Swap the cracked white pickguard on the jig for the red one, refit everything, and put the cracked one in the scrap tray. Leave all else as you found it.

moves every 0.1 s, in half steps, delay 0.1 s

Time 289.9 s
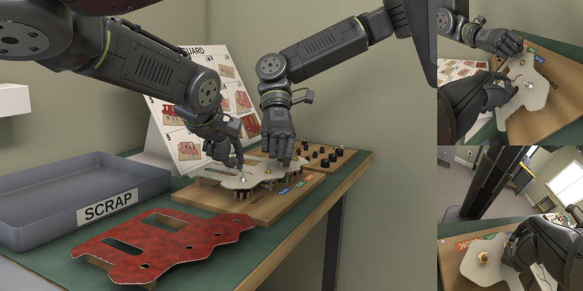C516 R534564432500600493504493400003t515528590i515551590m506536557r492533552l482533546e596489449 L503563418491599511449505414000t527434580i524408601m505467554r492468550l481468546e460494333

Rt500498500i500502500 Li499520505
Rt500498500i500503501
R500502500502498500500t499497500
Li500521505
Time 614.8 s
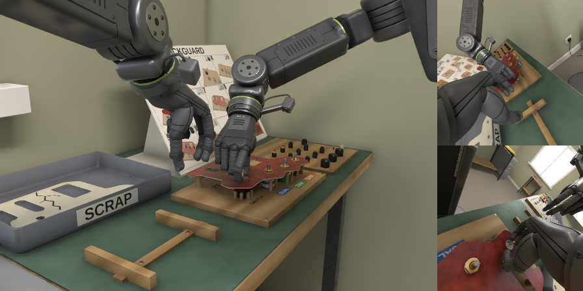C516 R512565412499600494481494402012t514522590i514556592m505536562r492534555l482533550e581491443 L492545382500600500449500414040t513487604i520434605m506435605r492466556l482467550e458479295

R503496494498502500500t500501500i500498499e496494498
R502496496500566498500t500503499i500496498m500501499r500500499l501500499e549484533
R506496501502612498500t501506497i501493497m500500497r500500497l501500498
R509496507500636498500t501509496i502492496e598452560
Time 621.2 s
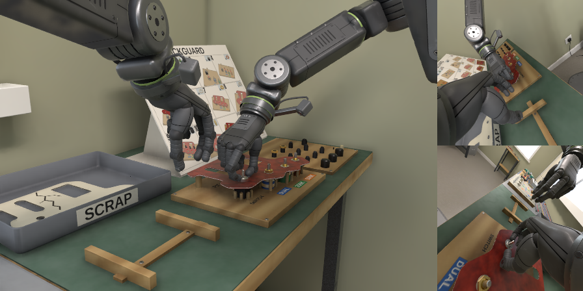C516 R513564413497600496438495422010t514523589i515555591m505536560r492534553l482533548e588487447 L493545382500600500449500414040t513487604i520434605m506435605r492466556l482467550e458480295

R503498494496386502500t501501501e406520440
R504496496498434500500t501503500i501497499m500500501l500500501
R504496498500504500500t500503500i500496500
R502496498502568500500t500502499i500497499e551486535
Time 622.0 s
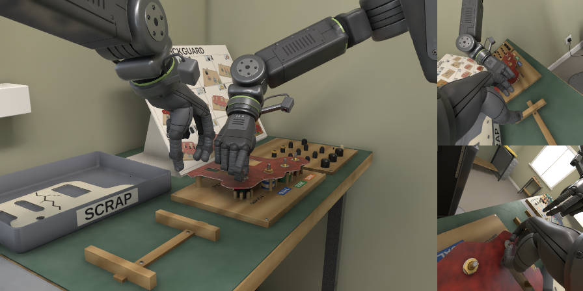C516 R512564412498600494464494407006t514526590i515553591m505536561r492534554l482533549e585489445 L492545382500600500448500414040t513487604i520434605m506435605r492466556l482467550e458479295

R506498503496614502500t500501500i500498500m500500499
R504498498496570504500t499499500i500499500m500500502r500500501l500500501
Rt499498500i500501500m500500502l500500501
Rt500497501i500502500
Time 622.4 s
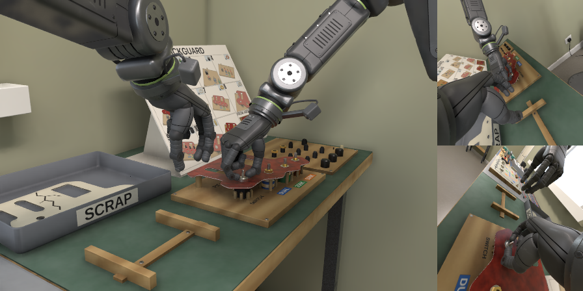C516 R512564413495600496416494447006t514526589i515553591m505536559r492534553l482533548e584471446 L492545382500600500449500414040t513487604i520434605m506435605r492466556l482467550e458479295

Rt500497502i500503500
Rt500497500i499504500
Rt500497500i499504500m500500501r500500501l500500501
hold
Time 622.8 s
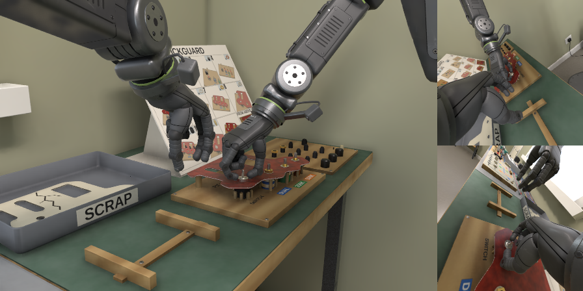C516 R512564413494600496413493451010t514523591i515556591m505536561r492534554l482533549e583469446 L492545382500600500449500414040t513487604i520434605m506435605r492466556l482467550e458479295

Rm500500501
Rt501499500r500500501
R502498496500488500500t501500500l501500500
R504496498500452500500t501503499i501497499e554592522
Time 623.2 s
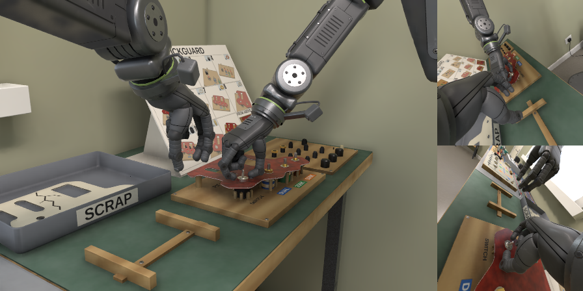C516 R512564413494600496413493451014t514521590i514559591m505536562r492534555l482533550e583469446 L492545382500600500449500414040t513487604i520434605m506435605r492466556l482467550e458479295

R508496503502410500500t500501500i500500501
R504496498500378502500t500503499i500497499r500500499e519632494
R501498494498362502500t500499501i500500501r499500500
R501498492496354502500e411564443
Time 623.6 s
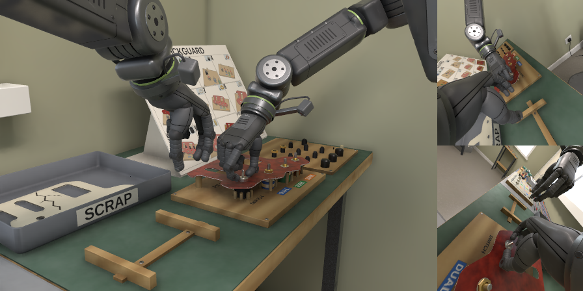C516 R512564413497600496443495418011t514523590i514557591m505536562r492534555l482533550e589484448 L492545382500600500449500414040t513487604i520434605m506435605r492466556l482467550e458479295

R502498496496362502500t500501501i500498501e394536433
R502498498496400502500t500501500i500499500
R502496496498452500500t500505498i500496498m500500499r500500499l500500499
R503496494500524500500t500508497i501493497m500500497r500500497l500500498
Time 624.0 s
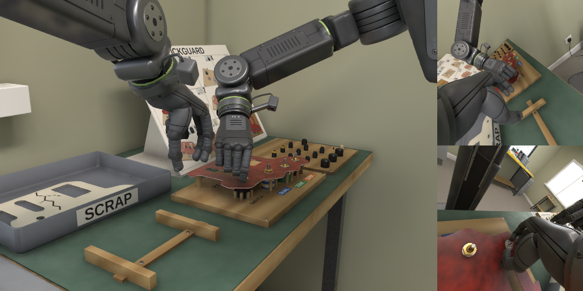C516 R512564412500600492505492400010t515523591i514555592m505536562r491533555l482533550e576492440 L492545382500600500449500414040t513487604i520434605m506435605r492466556l482467550e458479295

R504496496502582498500t501509496i502491496e562480543
R508496501500622500500t500498501i500501501m500500502r500500501l500500501
R512496505500640500500t501502499i500499500m500500502r500501501l500500501e593444558
R509498507498648500500t501505498i500495499m500501499r500501499l500500499e554404540
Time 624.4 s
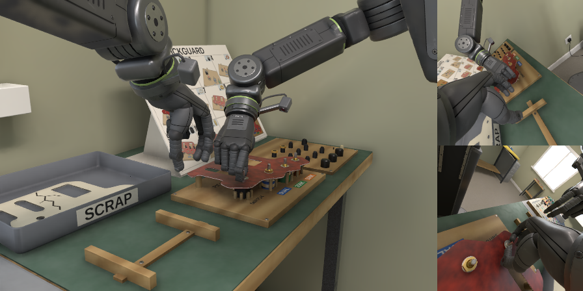C516 R512564412498600494468494405006t514525590i515552590m505536561r491533554l482533549e582490443 L492545382500600500448500414040t513487604i520434605m506435605r492466556l482467550e458479295

R505498507498638502500i501495498m500500498r500500498
R505498507496600504500t500501500i501498499m500500499r500499500l500500499
R504498502496548504500t499499501i500500499m500499501l500500501
R504496500498480502500t499498501i500501500
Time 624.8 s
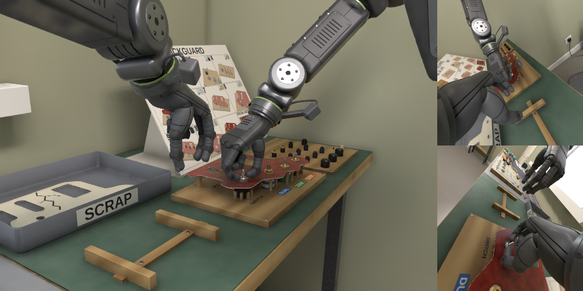C516 R512564413495600496416493446006t515526589i515553591m506536560r491533553l482533548e585474447 L492545382500600500449500414040t513487604i520434605m506435605r492466556l482467550e458479295

R506496499500426500500t499497500i499502500m500500501e545614511
R504496496500388500500i500502500
R501498494500366502500i500502500e463604466
R499498492498356502500t501500501m500500501r500500501l501500501
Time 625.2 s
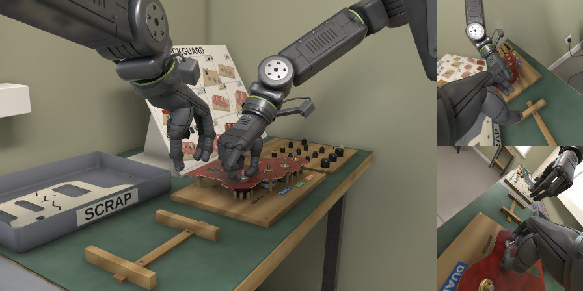C516 R512564413496600496433494426009t513523590i515554591m506536561r491533554l481533549e589483448 L492545382500600500449500414040t513487604i520434605m506435605r492466556l482467550e458479295

R501498494496358502500t501501501i500499501m500501502r500501502e396544433
R504498498496392502500i500500501
R504496498496440500500t500504499i500497499m500500499r500501500
R504496498498510500500t500502500i499499500m499500500r500500501
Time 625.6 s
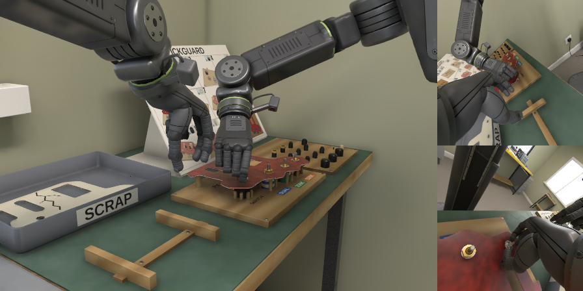C516 R512565412500600493504493400009t514524590i515555591m506537562r491534555l482533550e577493440 L492545382500600500449500414040t513487604i520434605m506435605r492466556l482467550e458479295

R502494496500572500500t500503499i500497499m500500499r500500499e556484538
R506496501502616500500t500503499m500500498r500500498l500500499
R510494505500636500500t501504499i501497499l500500498
R509496507498640500500m500500498r500500498e572432546
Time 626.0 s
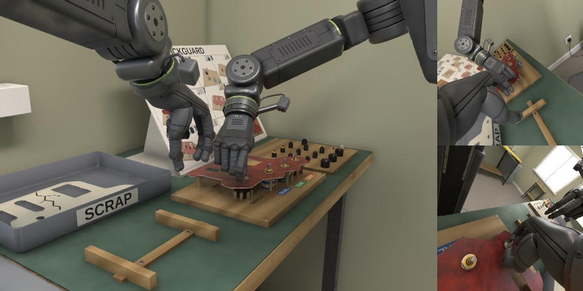C516 R512564412499600494480493402006t514525590i515552590m505537561r492534554l482533549e581491443 L492545382500600500448500414040t513487604i520434605m506435605r492466556l482467550e458480295

R506498505498636502500i500497499m500500498r500500498l500500498e514382522
R506500505496610502500t500501499i500498499m500500499r500500499l500500499
R506498503496570504500t499499500i500499500m500500501r500500501l500500501
R506498501496514502500t499499500i500501500e504488502
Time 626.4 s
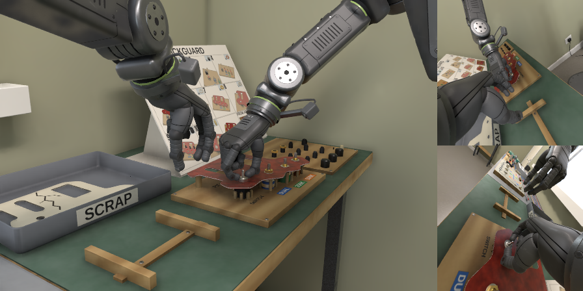C516 R512564413495600497418494443006t514526590i515553591m505537559r492534552l482533547e587477448 L492545382500600500449500414040t513487604i520434605m506435605r492466556l482467550e458479295

R504496498500458502500t500498501i500502500
R506496497500414500500t500497501e548628507
R504496496500384502500
R501498494498366502500t500499500i500501500e450594459
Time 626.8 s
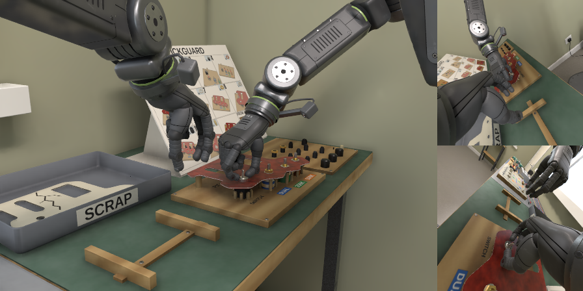C516 R512564413496600496430494429009t514524590i515555591m505537560r492534553l482533548e589481448 L492545382500600500449500414040t513487604i520434605m506435605r492466556l482467550e458480295

R499500492496358502500t500499500i499502501m500500501r500500501l500500501
R501498494496362502500t501503500i500498501m500500503r500500502l501500502e390528432
R502496496496400502500t501502499i500499500m500500502l501500501
R504496498498452500500t501505498i501495498m500500499r500500499l501500499
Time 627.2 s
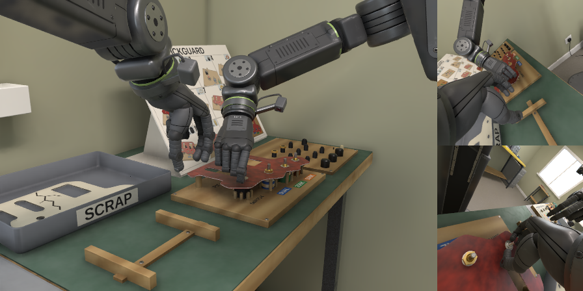C516 R512565412500600493495493400009t514524590i515555592m505536562r492534555l482533550e580493442 L492545382500600500449500414040t513487604i520434605m506435605r492466556l482467550e458479295

R502496498500524500500t501508497i501493497m500500497r500500497l500500498
R502496498502582498500t501507498i501495498l500500498e564480543
R506496501502622500500m500500497r500500498l500500498
R510496505500638500500i501495499r500500498l500500498e595446558
